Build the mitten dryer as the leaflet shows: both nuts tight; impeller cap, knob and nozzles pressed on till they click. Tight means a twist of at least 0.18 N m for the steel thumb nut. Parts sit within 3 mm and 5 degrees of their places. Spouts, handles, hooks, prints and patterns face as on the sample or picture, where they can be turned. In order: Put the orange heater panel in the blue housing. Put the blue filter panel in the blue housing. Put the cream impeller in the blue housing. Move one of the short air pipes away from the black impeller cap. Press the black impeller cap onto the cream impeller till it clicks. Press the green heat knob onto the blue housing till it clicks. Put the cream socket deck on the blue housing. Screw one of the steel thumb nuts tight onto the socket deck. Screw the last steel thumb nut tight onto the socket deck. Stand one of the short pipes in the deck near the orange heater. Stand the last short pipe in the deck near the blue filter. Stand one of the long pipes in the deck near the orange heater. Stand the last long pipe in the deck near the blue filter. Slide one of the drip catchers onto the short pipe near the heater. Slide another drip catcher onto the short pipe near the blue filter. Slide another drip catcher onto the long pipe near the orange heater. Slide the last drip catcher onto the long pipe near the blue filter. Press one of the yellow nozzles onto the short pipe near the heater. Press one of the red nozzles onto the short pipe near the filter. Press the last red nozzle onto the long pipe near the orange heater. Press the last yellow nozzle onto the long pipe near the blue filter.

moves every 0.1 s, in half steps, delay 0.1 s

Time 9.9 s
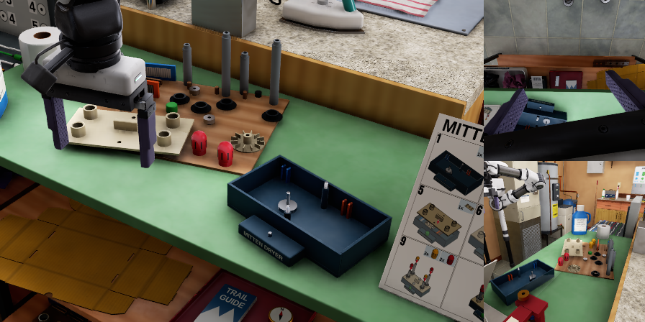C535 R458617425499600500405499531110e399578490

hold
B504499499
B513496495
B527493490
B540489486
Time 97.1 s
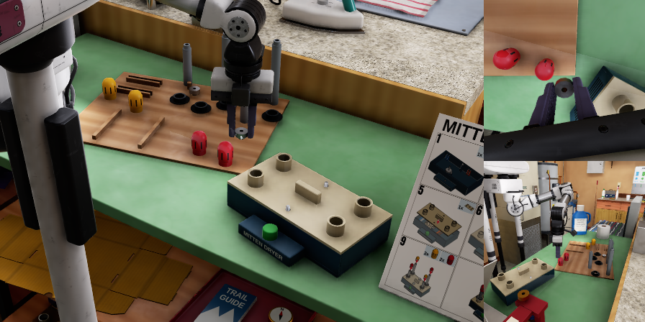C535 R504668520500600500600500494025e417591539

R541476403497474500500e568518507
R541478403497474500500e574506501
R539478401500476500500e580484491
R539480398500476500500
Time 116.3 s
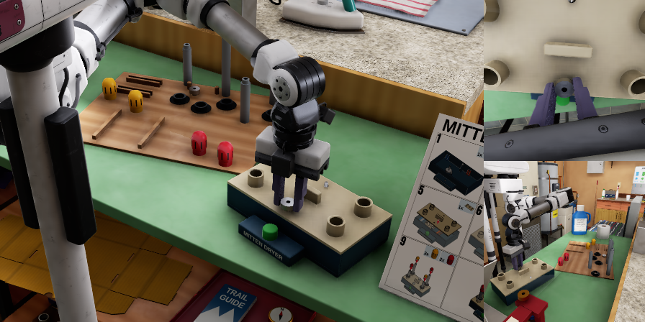C535 R523673473499600500583501444025e460596535

R499502499499610501500
R499502499499610501500
R499502499499610501500
R499502499499610501500e496522507
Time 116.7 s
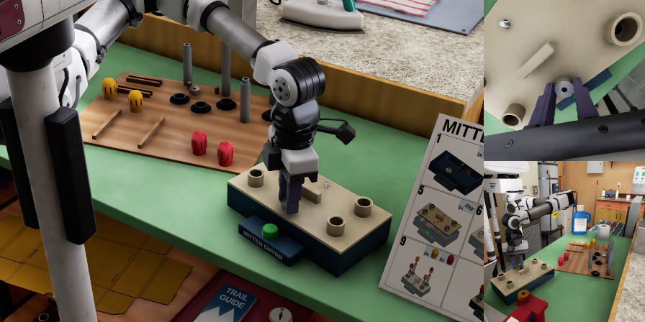C535 R523673473499600500519500402025e460600535

R497502500499610501500
R497502500499608501500
R497502500499608501500
R499502499499610501500e498522506
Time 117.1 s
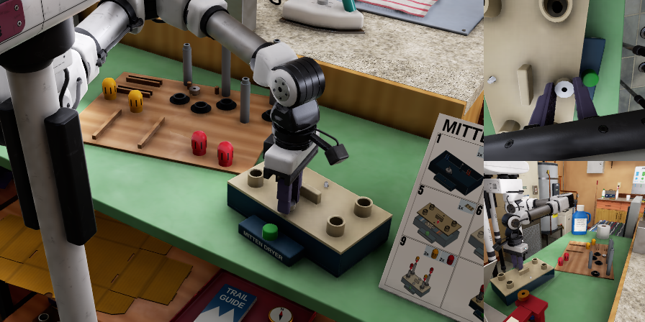C535 R523673473499600500444500417025e459603536

R499502499499610501500
R497502500499610501500
R497502500499610501500
R499502501499610501500
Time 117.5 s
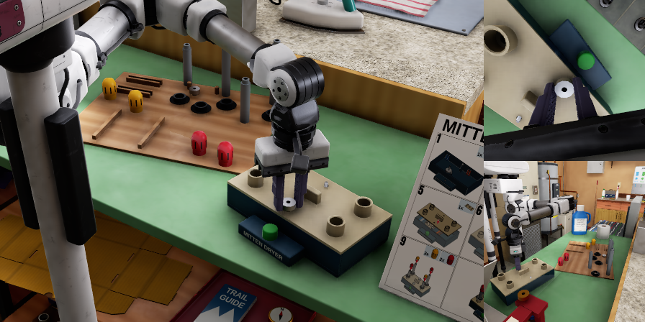C535 R523673473500600500402500480025e459606537

R500502500499610501500
R500502500500610503500e504518501
R500502500501610501500
R500502500500610500500
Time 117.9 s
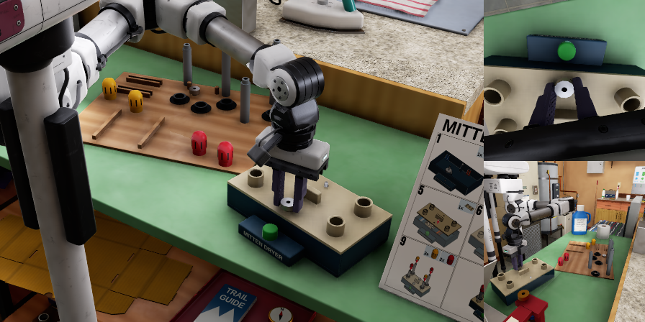C535 R523673473499600500417500556025e459609537

R500502500500610500500
R500502500500610500500
R500502500500610500500e504516498
R500502500500610500500
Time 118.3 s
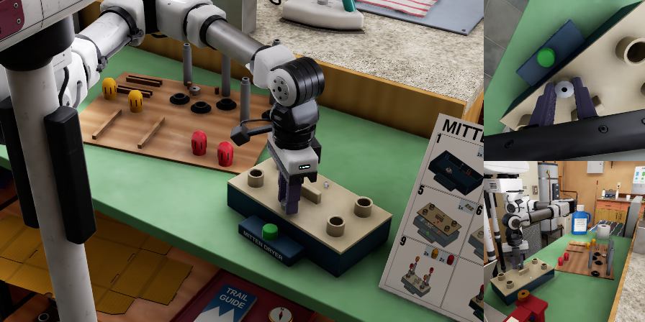C535 R522673473499600500481500598025e459611537

R500502500500610500500
R499502499500602500500
R499502499500566500500
hold
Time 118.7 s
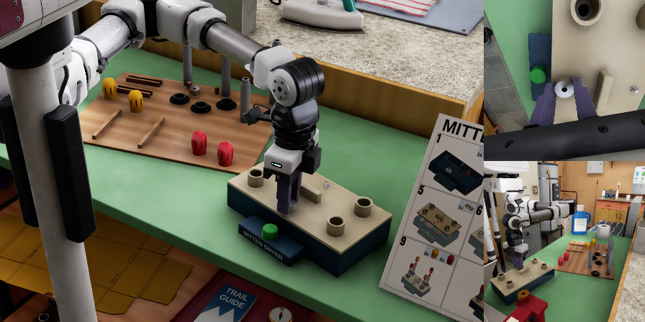C535 R522673473499600500554501584025e459613537

R499502499500506500500
hold
hold
R499502499500498500510
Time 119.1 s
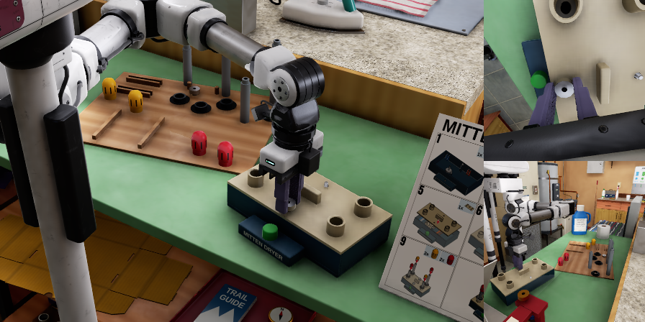C535 R522673473499600500564501577025e459613537

hold
hold
hold
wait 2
R501500501500492500500
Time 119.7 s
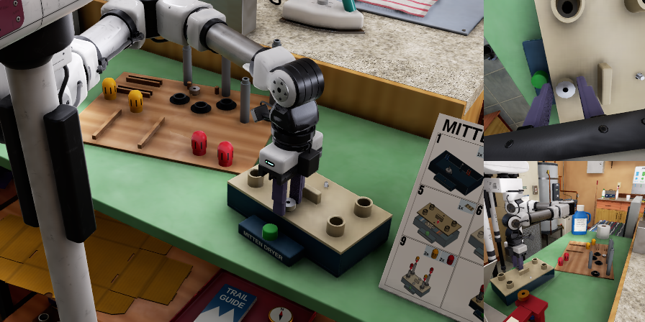C535 R522674473499600500564501577035e459613537

R501500501500456500500
R500500500500416500500
R500498500500394500500
R500498500500390500500
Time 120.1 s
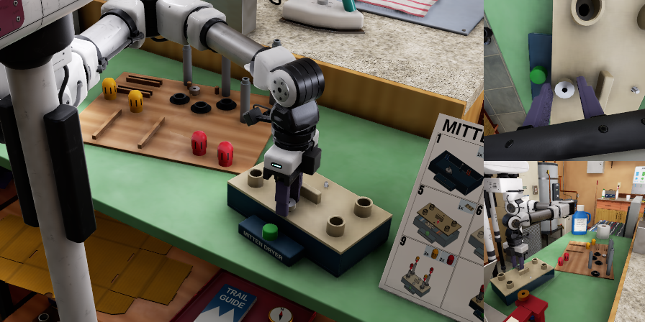C535 R522674473499600500538501592035e459612537

R500500500500390500500
R500500500500390500500
R500500500500390500500
R500500500500390500500
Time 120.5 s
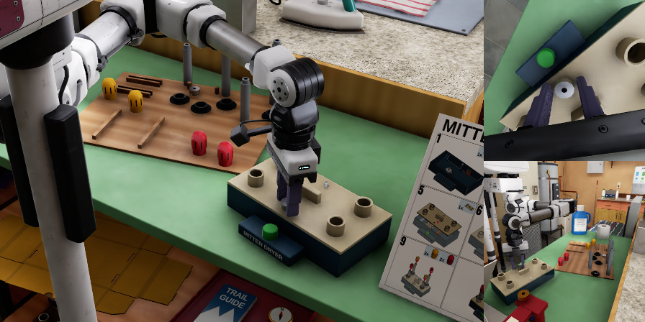C535 R522673473499600500462500592035e459610537

R500500500500390500500
R500500500500390500500
R500500500500390500500
R500500500500390500500
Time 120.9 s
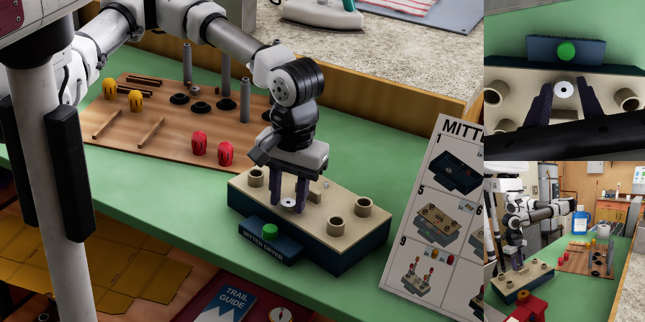C535 R522673473499600500408499538035e459608537

R500500500500390500500
R500500500500390500500
R500500500500390500500
R500500500500390500500
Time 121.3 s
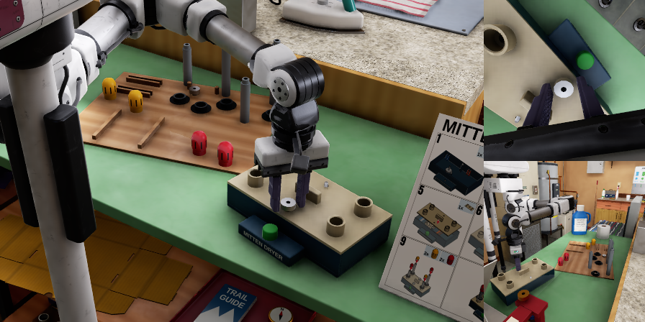C535 R522673473499600500408499461035e459606537

R500500500500390500500
R500498500500390500500
R500498500500392500500
R500500500500392500500
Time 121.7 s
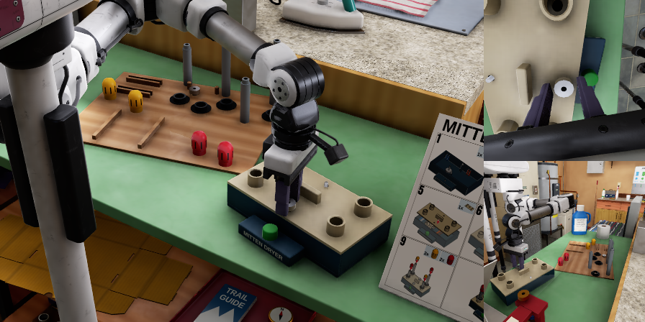C535 R522673473499600500463499407035e459603536

R500500500500390500500
R500500500501390501500
R500500500501390501500
R500500500500390500500
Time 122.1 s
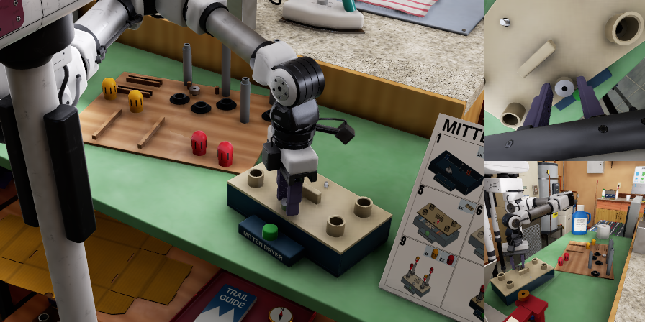C535 R522673473499600500539500408035e459600536

R500500500500390500500
R499500501500390500500
R500500500500390500500
R500500500501390501500
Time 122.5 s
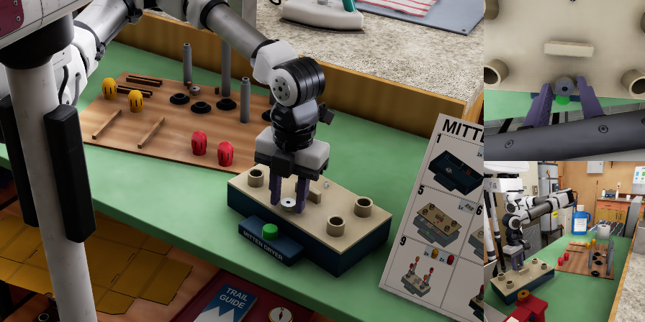C535 R522673473499600499593501462035e459596535

R500500500501390501500
R500498500501398499500e499470489
R500500500500434500500
R500500500500474500500
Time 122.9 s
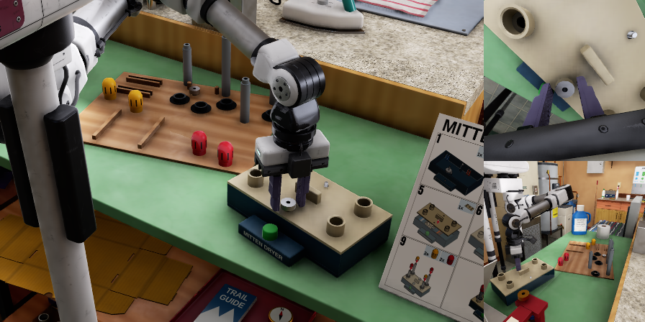C535 R522673473499600500593501538035e460591533

hold
R500500500500500500500
R500500500500500500465
hold
hold
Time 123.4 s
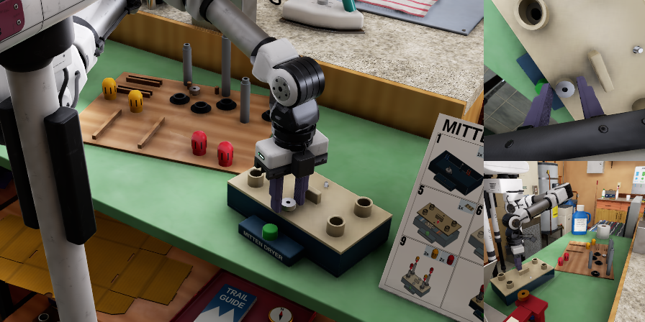C535 R522673473499600500588501548035e460590533

hold
hold
hold
R499500499500508500500
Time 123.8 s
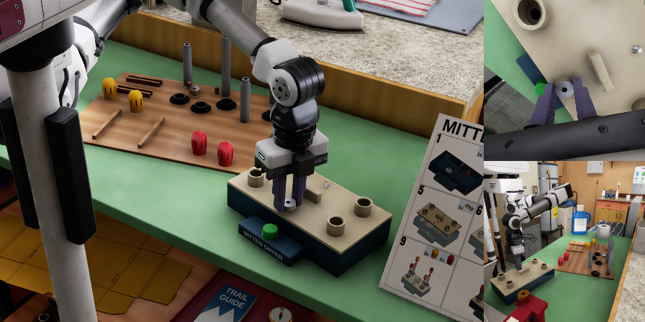C535 R523673473499600500588501548025e460590533

R499500499500544500500
R499500499500584500500
R499500499500606500500
R499500499499610501500
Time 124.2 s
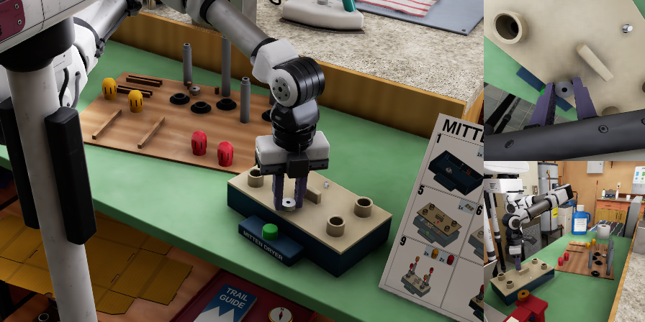C535 R523673473499600500599501511025e460592533

R499500499499610501500e496526510
R499500499499612501500
R499500499499612501500
R499500499499612501500
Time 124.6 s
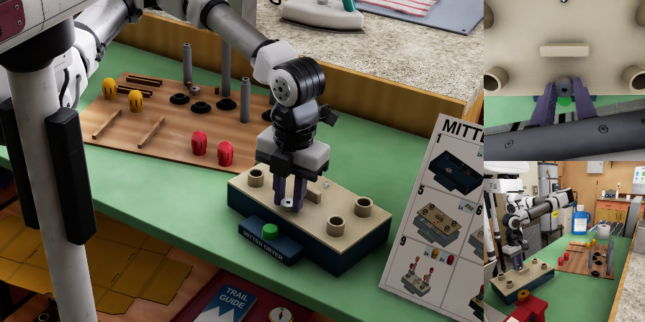C535 R523673473499600500578501438025e459596535

R497500500500610500500
R497500500500610500500e498524506
R497500500499612501500
R497500500499612501500
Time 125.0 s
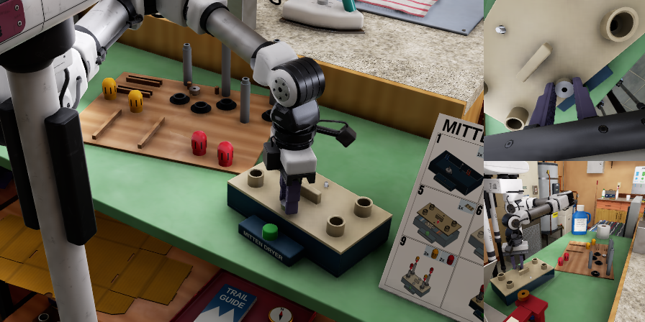C535 R523673473499600500512500401025e459600536

R497500500499612501500
R497500500499610501500
R497500500499610501500
R497500500499612501500
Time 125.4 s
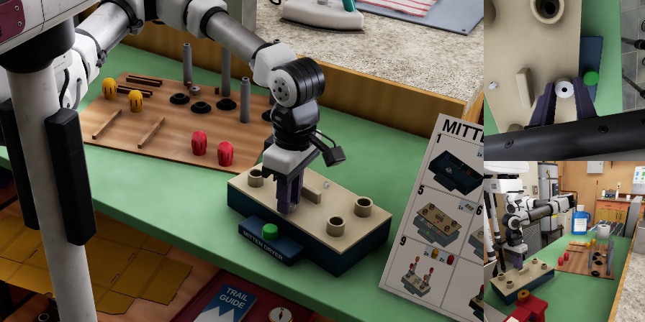C535 R523673473499600500438500422024e459604536

R497500500499612501500e500520503
R497500500499610501500
R497500500499610501500
R499500501500610500500
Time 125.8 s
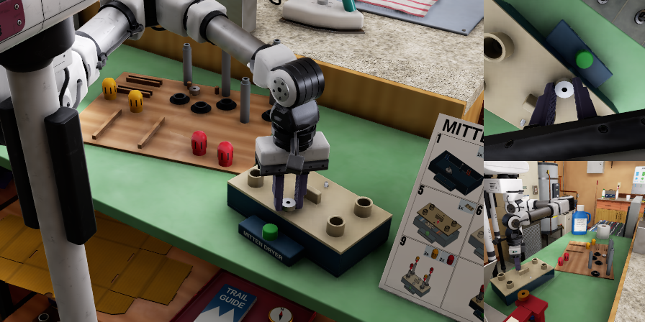C535 R523673473499600500401499489024e459607537

R499500501500610500500e499516501
R499500501500610500500
R499500501500612500500
R499500499501614501500
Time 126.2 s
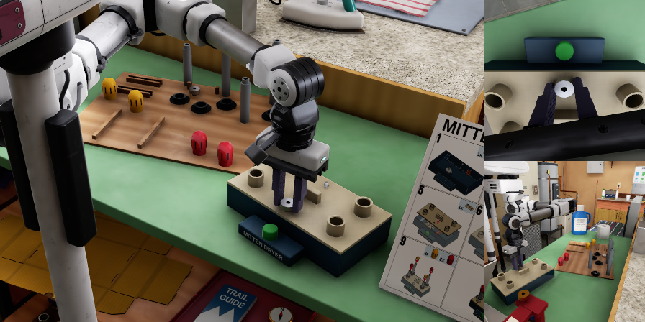C535 R523673473499600499421500561026e459610537

R499500499501614501500
R500500500500612500500
R500500500500612500500e501516501
R500500500500612500500
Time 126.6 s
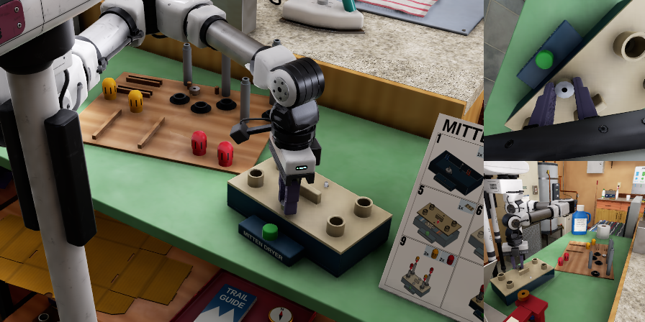C535 R522673473499600500488500599025e459611537

R500500500500614500500
R500502500499606501500
R501502499500568500500
R500500497500530500500
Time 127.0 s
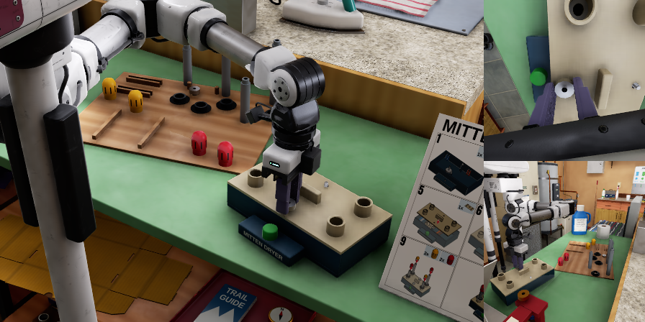C535 R522673473498600500558501581026e459613537

hold
R499500499
R499500499499502499510
hold
